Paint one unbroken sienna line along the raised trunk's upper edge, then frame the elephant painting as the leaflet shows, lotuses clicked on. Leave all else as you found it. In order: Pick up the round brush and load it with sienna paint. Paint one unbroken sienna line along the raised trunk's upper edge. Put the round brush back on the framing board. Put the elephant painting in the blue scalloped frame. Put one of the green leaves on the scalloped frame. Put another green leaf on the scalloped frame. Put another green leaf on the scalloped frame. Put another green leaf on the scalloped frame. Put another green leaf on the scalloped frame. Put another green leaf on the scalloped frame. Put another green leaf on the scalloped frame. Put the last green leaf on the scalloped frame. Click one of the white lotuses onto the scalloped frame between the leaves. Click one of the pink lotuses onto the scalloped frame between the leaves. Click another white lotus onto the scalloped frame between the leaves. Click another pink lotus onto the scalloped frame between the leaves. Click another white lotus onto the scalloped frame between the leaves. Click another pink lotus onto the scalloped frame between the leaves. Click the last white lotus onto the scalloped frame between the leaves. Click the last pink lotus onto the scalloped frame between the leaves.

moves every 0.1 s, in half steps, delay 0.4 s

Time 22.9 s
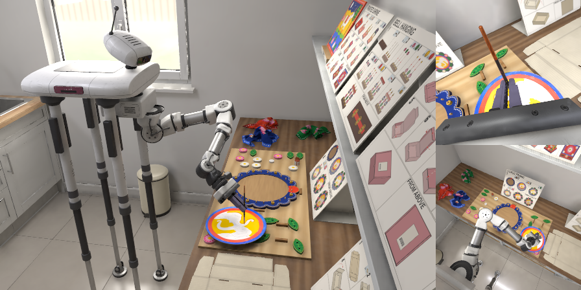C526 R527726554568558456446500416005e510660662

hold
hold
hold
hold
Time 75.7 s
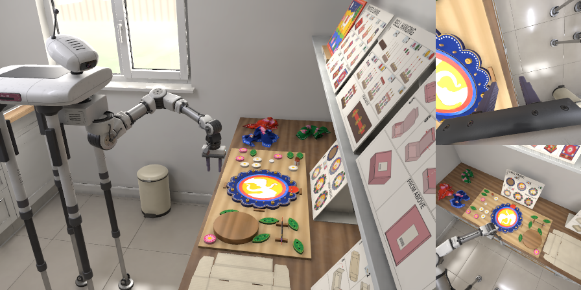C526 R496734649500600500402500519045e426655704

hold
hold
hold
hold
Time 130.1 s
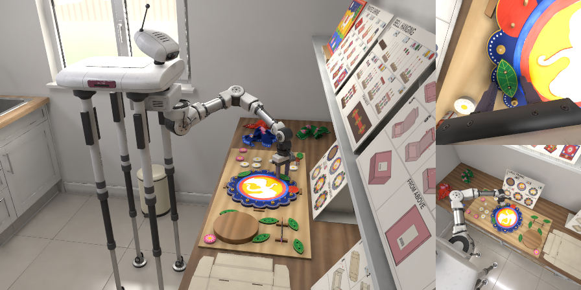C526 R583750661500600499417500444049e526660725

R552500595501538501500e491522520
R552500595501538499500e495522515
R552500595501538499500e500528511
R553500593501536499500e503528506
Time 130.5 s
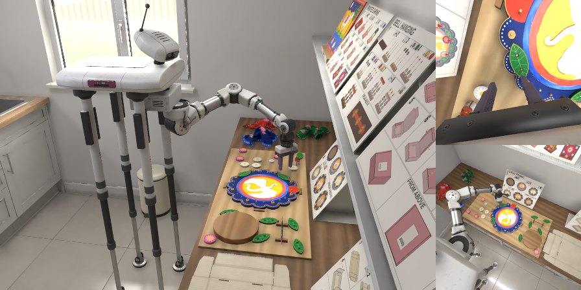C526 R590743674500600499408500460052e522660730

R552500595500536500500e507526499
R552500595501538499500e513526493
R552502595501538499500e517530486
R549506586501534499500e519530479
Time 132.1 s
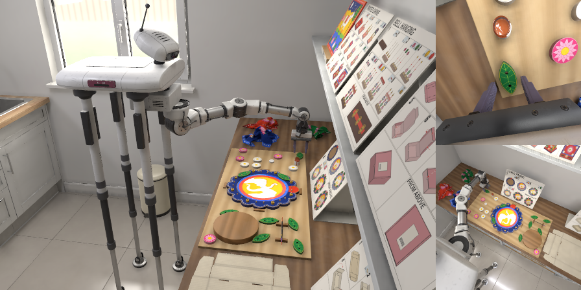C526 R619748724499600500402499522052e529677725

hold
hold
hold
hold
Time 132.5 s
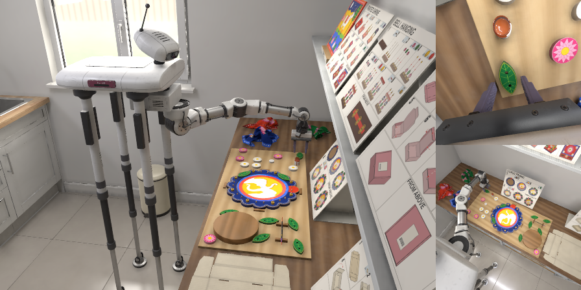C526 R619748724499600500402499522052e529677725

hold
hold
hold
hold
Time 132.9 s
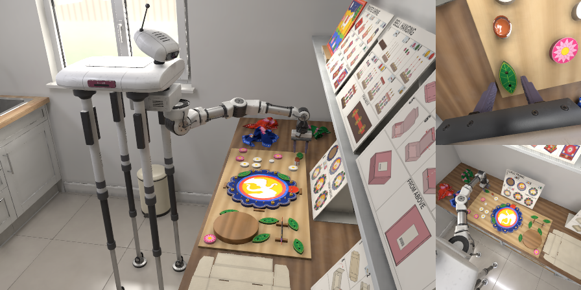C526 R619748724500600500402499522052e529677725

hold
hold
R500512500
R501524499500502500500
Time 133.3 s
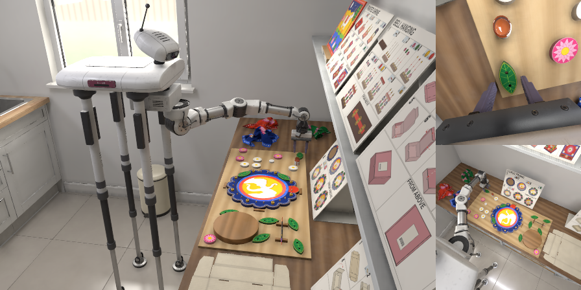C526 R619748724500600500402499522052e529677725

R501532499
R501528501
R500518500
R500508500
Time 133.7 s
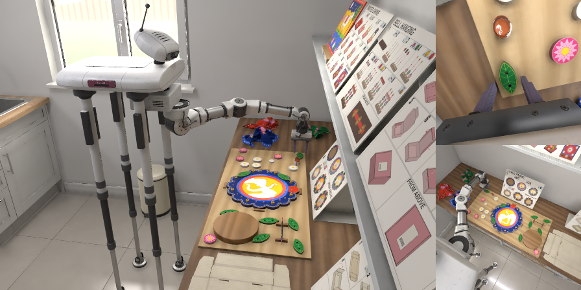C526 R619749724499600500402499522052e529679724

hold
R500500500500500500482
hold
hold
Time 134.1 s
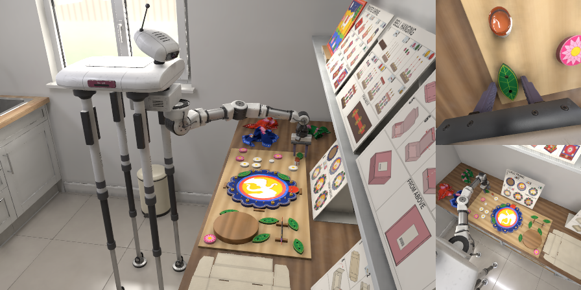C526 R619754724499600500403499523052e530681724

hold
hold
hold
R500496500500500500493
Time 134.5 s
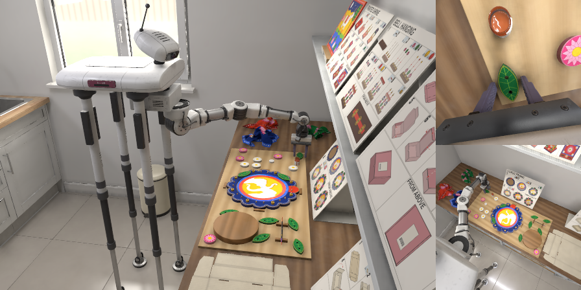C526 R619754724499600500403499523049e530681724

R500482500500500500504
R500464497
R493446481
R485440459e487454518
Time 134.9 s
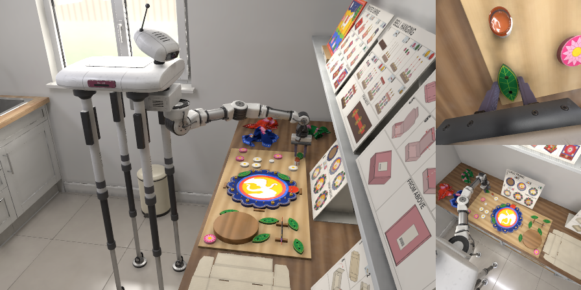C526 R619754723499600500403499523039e530681724

R479456429500498500500e485452517
R471480406e487462512
R467496393e493476507
R466500392e497482500
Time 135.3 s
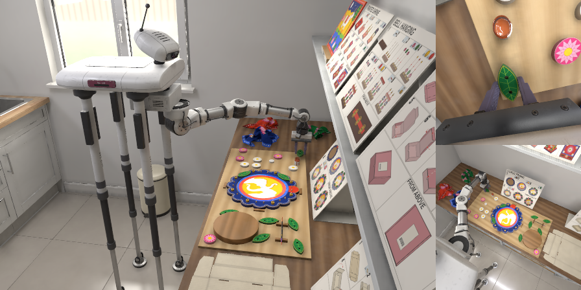C526 R618746721500600500403500523039e528675726

R467500393499498501500e503486492
R467500393e506486486
R467500393e510484479
R467500393e513490476
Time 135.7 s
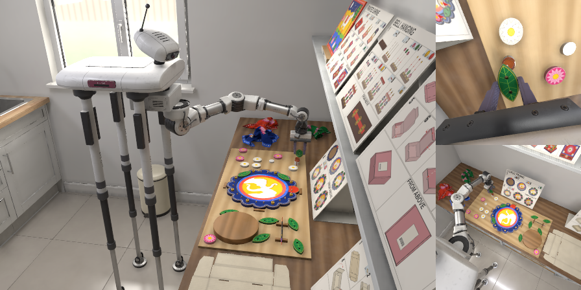C526 R613742705500600501402500522039e526670728

R467500393e515492472
R467500393499498501500e518494466
R467500393e518490461
R467500393e519492457
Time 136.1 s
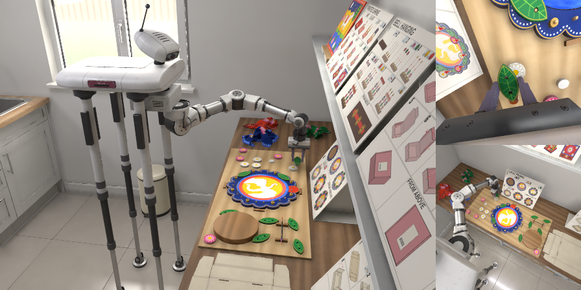C526 R606742684500600501402499521039e527666725

R467500393e521494452
R468500395e521498450
R470504402499498499500e520500451
R474510412e518504452
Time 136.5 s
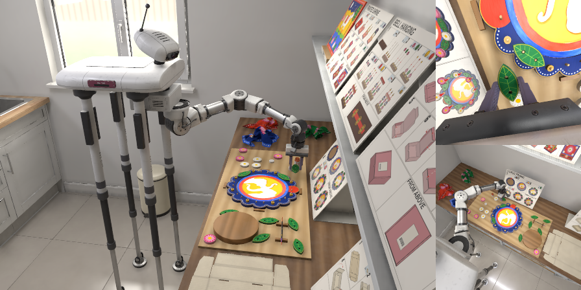C526 R598742660499600500402499520039e532664716

R480516436
R487522457
R495516480
R497506491
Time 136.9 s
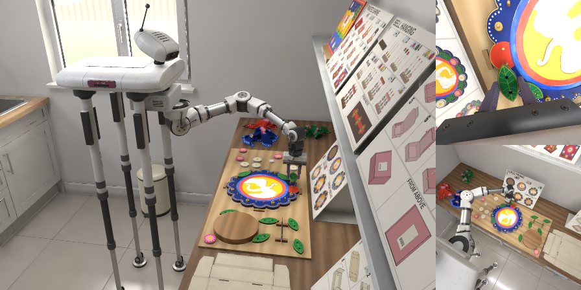C526 R592743639500600500402500519039e536664706

hold
hold
hold
hold
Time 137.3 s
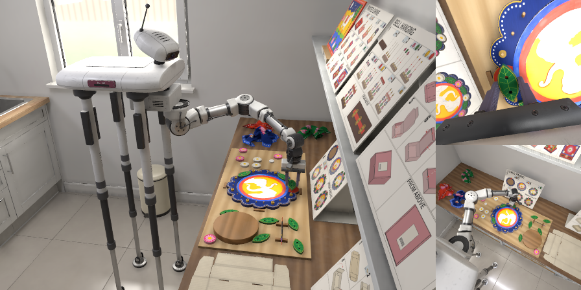C526 R589746632500600500402500519039e537666703

hold
hold
hold
hold
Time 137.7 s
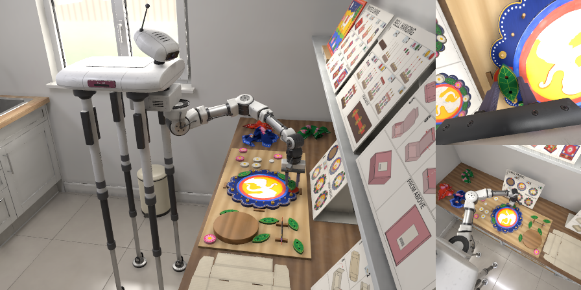C526 R589746631500600500402500519039e537666703

hold
hold
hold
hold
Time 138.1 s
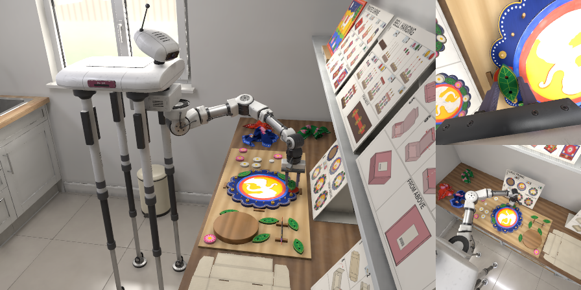C526 R589746631500600500402500519039e537666703

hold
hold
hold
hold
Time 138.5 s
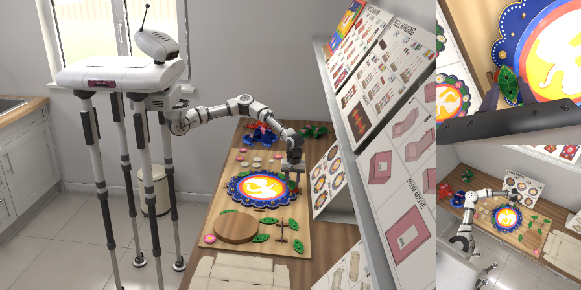C526 R589746631500600500402500519039e537666703

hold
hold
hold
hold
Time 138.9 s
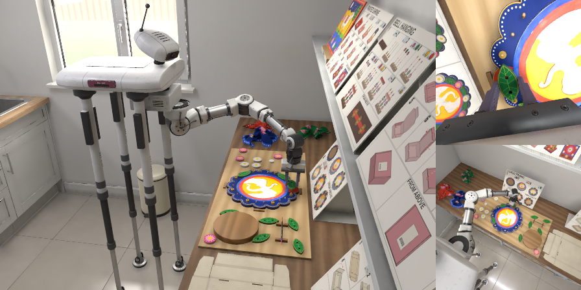C526 R589746631500600500402500519039e537666703

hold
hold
R500502500
R500506500
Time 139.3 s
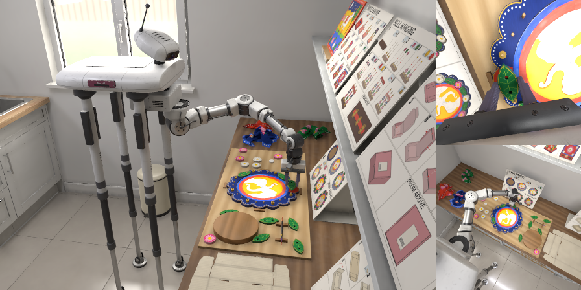C526 R589746631500600500402500519039e537666703

R500510500
R500512500
R500512500
R501512499
